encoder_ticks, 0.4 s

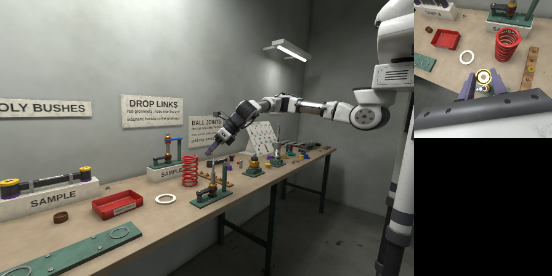R joints 11 98 -95 108 -123 72 78, 718 391 940, 57 29 -77, 45 -89 1, 33. Torso joints 621. Base. Camera 192 983 1119, 67 -73 -15, -74 -68 2
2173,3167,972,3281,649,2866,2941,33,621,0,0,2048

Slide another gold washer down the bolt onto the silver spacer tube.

2172,3176,970,3313,648,2880,2972,23,620,0,0,2048
